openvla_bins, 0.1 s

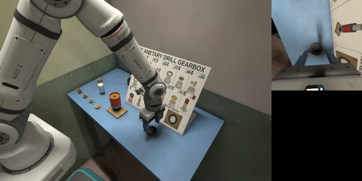R 73 158 660, 3 78 63, 74 -44 51, 65. Base. Camera 593, -3 -78 -63

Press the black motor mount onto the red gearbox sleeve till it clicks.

128 128 128 128 128 128 151 128 128 128
